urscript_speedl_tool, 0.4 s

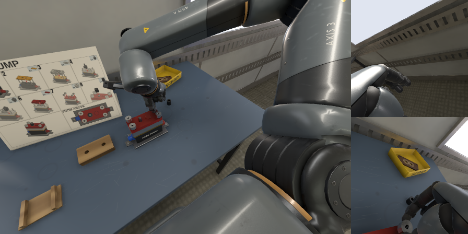R -81 347 365, -1 100 -1, 18 1 98, 5, tips 15 32 123, 25 62 125, 6 45 64, -14 43 57. L -620 274 -150, -1 100 0, 97 1 -23, 96, tips 17 13 122, 29 -106 123, 6 -107 125, -18 -107 121. Base. Camera 1285, 0 74 67, 100 0 0

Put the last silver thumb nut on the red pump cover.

speedl(in_tool([0.001, -0.005, 0.000, -0.02, 0.01, 2.14]), a=5) # right
rq_move(255) # right
set_thumb([0.000, 0.000, 0.000]) # right
set_index([0.000, 0.000, 0.000]) # right
set_middle([0.000, 0.000, 0.000]) # right
set_ring([0.000, 0.000, 0.000]) # right
speedl(in_tool([0.000, 0.000, 0.000, 0.00, 0.00, 0.00]), a=5) # left
rq_move(0) # left
set_thumb([0.000, 0.000, 0.000]) # left
set_index([0.000, 0.000, 0.000]) # left
set_middle([0.000, 0.000, 0.000]) # left
set_ring([0.000, 0.000, 0.000]) # left
set_base([0.000, 0.000, 0.000])
